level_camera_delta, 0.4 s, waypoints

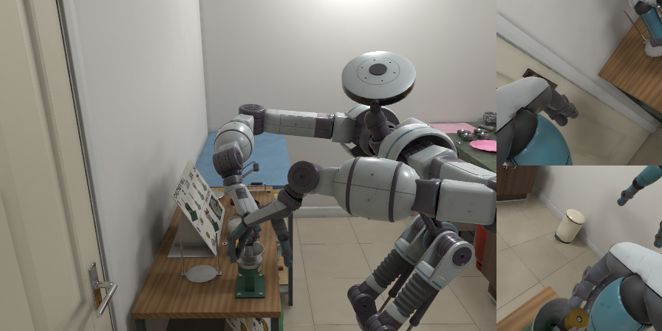R -22 679 1243, 1 100 2, 33 2 -94, 22, tips 20 36 153, 34 78 154, 9 78 154. L 14 605 977, -7 96 -26, 96 -1 -28, 119, tips 22 13 151, 30 -130 153, 6 -130 155. Base. Camera 1683, -1 33 94, 100 3 0

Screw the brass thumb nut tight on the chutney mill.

R501501499498559501485t504519494i498492498m500493497 L500500500500500500499t500500500i500500500m500501500 B500500500
